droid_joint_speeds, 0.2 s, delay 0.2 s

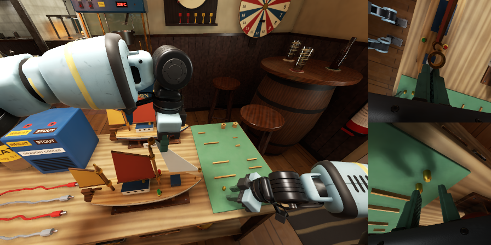R joints 103 70 -114 135 -136 43 -146, 380 -220 57, 34 37 -87, -73 68 0, 28. L joints 131 10 -91 91 109 -101 -3, 434 12 304, -8 16 -98, 99 9 -6, 2. Torso joints 426. Base. Head -8 39. Camera 188 -11 586, 77 -10 -63, -13 -99 0

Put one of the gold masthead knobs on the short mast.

[0.00, 0.00, 0.00, 0.00, 0.00, 0.00, 0.00, 0.75, 0.01, 0.01, -0.01, 0.00, 0.00, 0.01, -0.01, 0.97, 0.001, 0.000, 0.000, 0.00, 0.00, 0.00]
